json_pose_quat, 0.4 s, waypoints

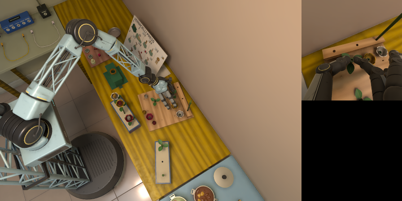R 852 -5 81, 52 -39 -76, -53 -84 7, 6, tips 0 -16 176, 30 111 168, 0 14 178, -30 112 167. Base. Camera 468 -498 1401, 16 36 -92, 87 -49 -4
{"arm": {"position": [0.852, -0.005, 0.081], "rotation": [0.129, 0.904, -0.250, 0.323], "gripper": 0.006, "thumb": [0.000, -0.016, 0.176], "index": [0.030, 0.111, 0.168], "middle": [0.000, 0.014, 0.178], "ring": [-0.030, 0.112, 0.167]}, "base": [0.000, 0.000, 0.000]}

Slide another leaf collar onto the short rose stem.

{"arm": {"position": [0.847, -0.012, 0.097], "rotation": [0.129, 0.906, -0.249, 0.318], "gripper": 0.000, "thumb": [0.000, -0.004, 0.171], "index": [0.030, 0.103, 0.173], "middle": [0.000, -0.003, 0.170], "ring": [-0.030, 0.099, 0.175]}}
